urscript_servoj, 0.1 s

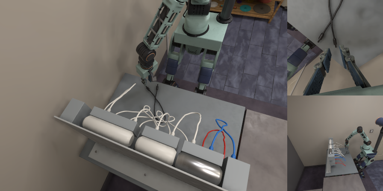R joints -12 32 -34 121 17 34 84, 398 -158 115, -7 -13 -99, 89 -46 0, 27. Torso joints 356. Base. Camera 858 149 948, -38 -30 -87, -40 90 -14
servoj([-0.2059, 0.5604, -0.6015, 2.1202, 0.2904, 0.5868, 1.4744])
rq_move(205)
set_torso([0.356])
set_base([0.000, 0.000, 0.0000])

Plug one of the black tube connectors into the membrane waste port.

servoj([-0.3419, 0.7058, -0.6481, 2.0919, 0.2311, 0.5468, 1.6448])
set_base([0.000, 0.000, -0.0002])
